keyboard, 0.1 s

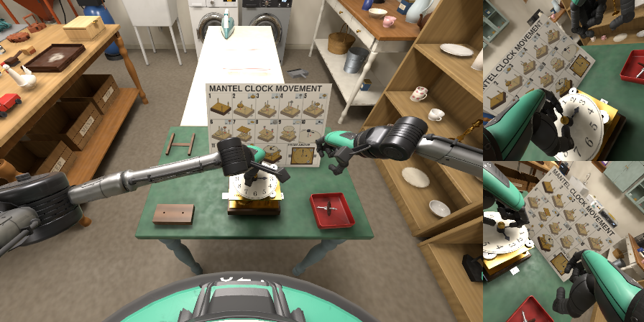R 240 454 351, -1 100 1, -34 -1 94, 17, tips 17 24 107, 17 70 108, 6 43 75, -10 40 66, -21 39 60. L 38 501 342, -1 100 0, -41 0 -91, 15, tips 17 -26 107, 17 -68 108, 7 -43 74, -10 -40 66, -21 -39 60. Base. Head 0 52. Camera 1488, 0 78 62, 100 0 0

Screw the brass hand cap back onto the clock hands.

L> x6
